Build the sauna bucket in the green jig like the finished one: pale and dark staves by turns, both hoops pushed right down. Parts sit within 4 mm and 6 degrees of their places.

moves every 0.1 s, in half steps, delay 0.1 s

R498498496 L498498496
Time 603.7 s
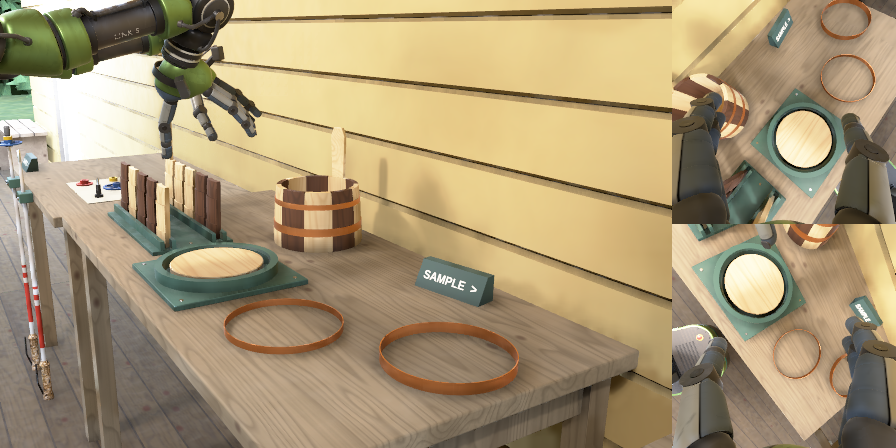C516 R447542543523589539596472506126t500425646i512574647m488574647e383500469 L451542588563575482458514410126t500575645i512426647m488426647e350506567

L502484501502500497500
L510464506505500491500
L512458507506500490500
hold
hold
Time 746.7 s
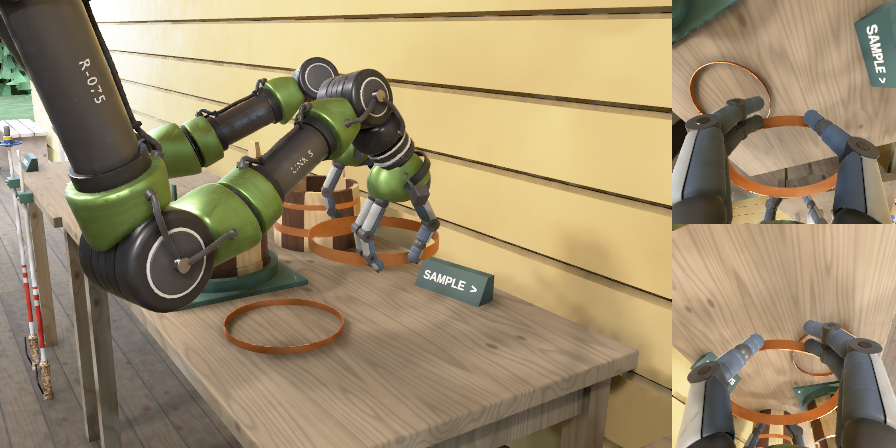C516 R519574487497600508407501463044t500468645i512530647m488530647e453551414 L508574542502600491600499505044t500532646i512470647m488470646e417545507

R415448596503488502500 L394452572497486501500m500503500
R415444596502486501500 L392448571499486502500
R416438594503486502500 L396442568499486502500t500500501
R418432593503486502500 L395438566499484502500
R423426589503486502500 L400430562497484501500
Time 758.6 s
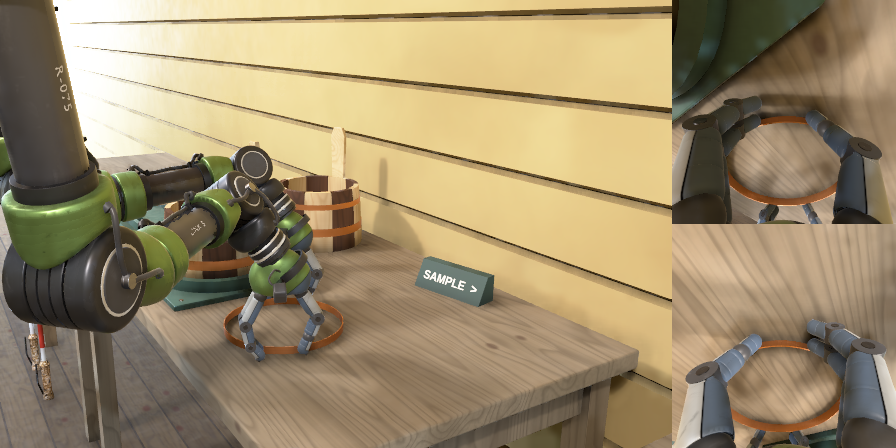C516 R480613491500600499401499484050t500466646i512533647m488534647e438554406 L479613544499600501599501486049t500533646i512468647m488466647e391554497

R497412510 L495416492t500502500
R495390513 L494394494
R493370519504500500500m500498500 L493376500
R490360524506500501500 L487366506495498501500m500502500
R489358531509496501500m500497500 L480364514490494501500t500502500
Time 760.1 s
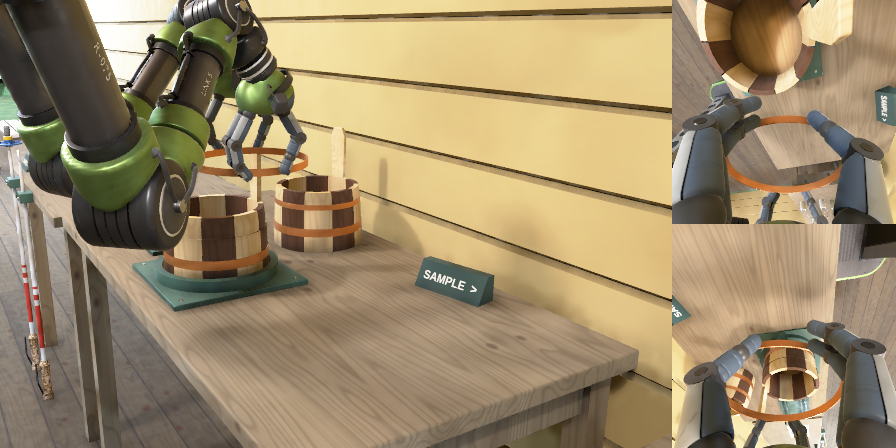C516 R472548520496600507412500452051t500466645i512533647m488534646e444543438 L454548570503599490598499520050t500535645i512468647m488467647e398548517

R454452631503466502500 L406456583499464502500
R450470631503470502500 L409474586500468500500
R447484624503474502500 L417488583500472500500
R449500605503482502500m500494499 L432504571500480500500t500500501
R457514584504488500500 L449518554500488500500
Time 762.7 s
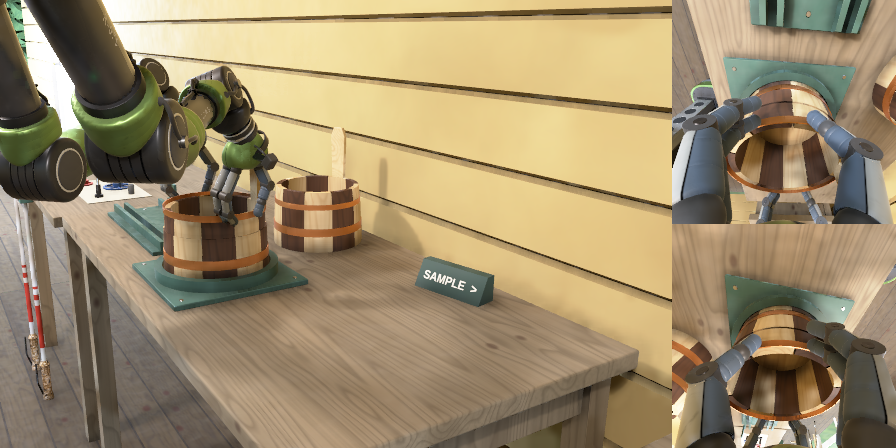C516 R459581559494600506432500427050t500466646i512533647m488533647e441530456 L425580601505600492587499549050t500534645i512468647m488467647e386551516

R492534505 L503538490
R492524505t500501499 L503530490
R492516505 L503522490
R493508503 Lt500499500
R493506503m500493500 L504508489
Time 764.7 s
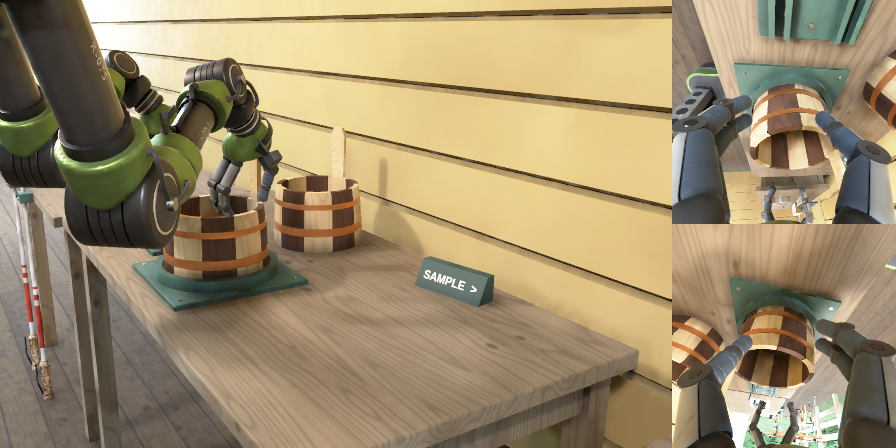C516 R460569544489595528431513428070t500456646i512542647m488543646e441544437 L414572607520596482586491550070t500544645i512457647m488457647e382547526

R480472425526500495500 L414464507495500474500
R488482451 L421474507496500476500
R494492475 L436482506496500479500
R499498495503500499500 L460490504
L481494500499500495500
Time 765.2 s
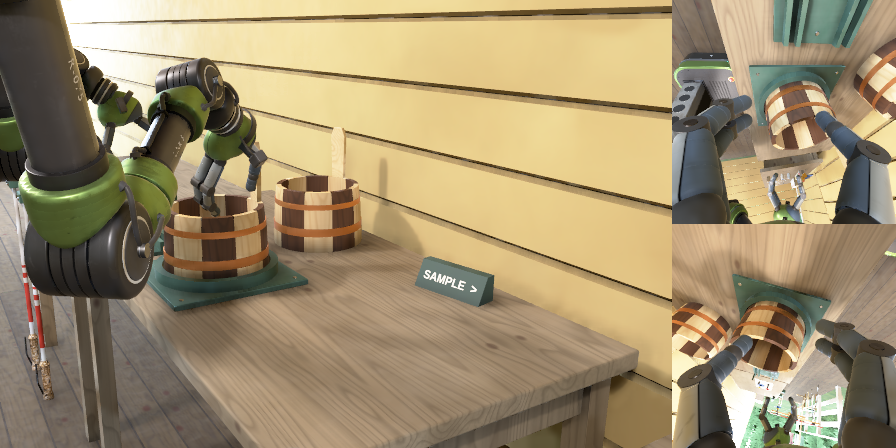C516 R457564533492591541432525431070t500456646i512542647m488543646e438551419 L397565609538590478583477550070t500544645i512457647m488457647e372545530

R499500497
hold
hold
R499498497
hold
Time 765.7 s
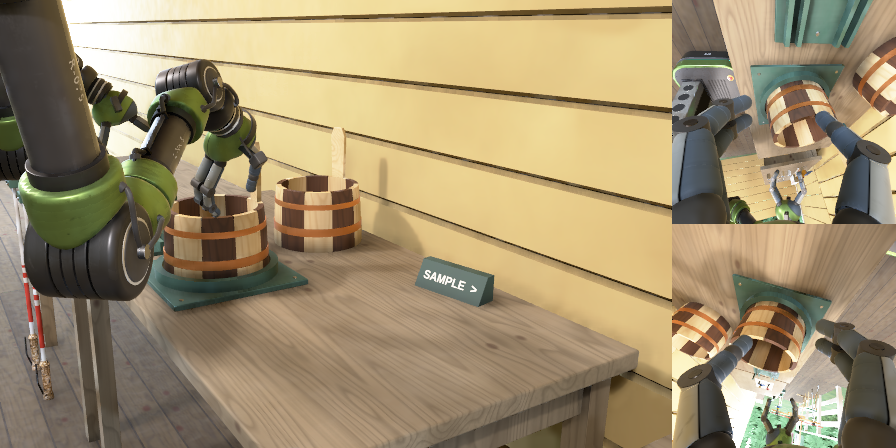C516 R457564533492591542432525431070t500456646i512542647m488543646e438552418 L397564609538590478583477550070t500544645i512457647m488457647e372545530

hold
L501500498
R500500496
L500498496
hold
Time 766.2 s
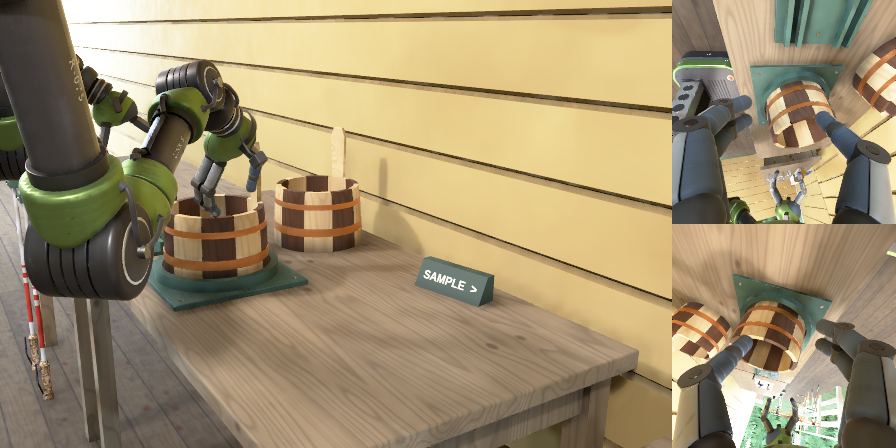C516 R457565533492591542432525431070t500456646i512542647m488543646e438552418 L397565609538590478583477550070t500544645i512457647m488457647e372545530

R499498497
hold
hold
hold
hold
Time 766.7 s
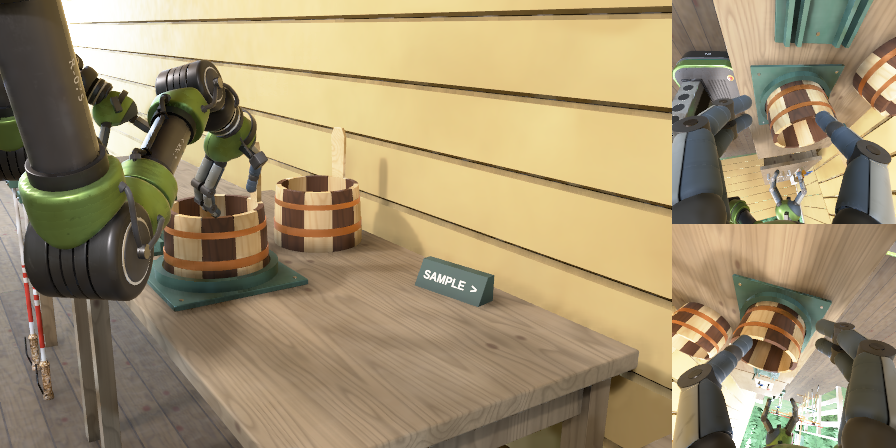C516 R457565533492591542432525431070t500456646i512542647m488543646e438552418 L397565609538590478583477550070t500544645i512457647m488457647e372545530

hold
hold
hold
hold
hold
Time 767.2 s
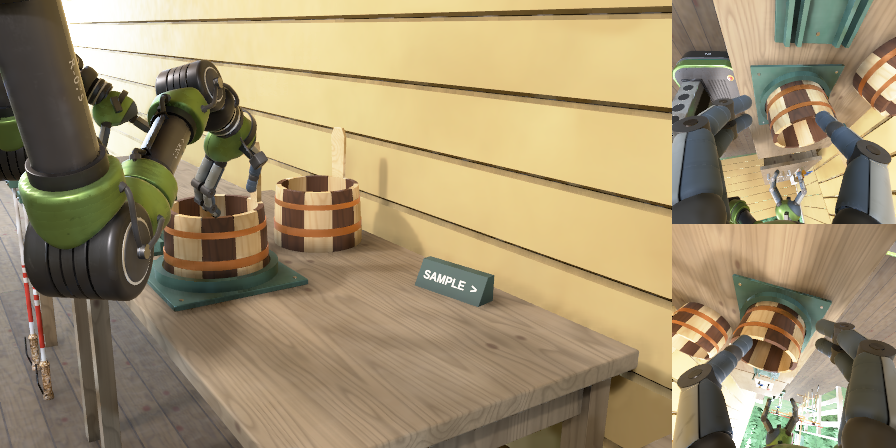C516 R457565533492591542432525431070t500456646i512542647m488543646e438552418 L397565609538590478583477550070t500544645i512457647m488457647e372545530

done
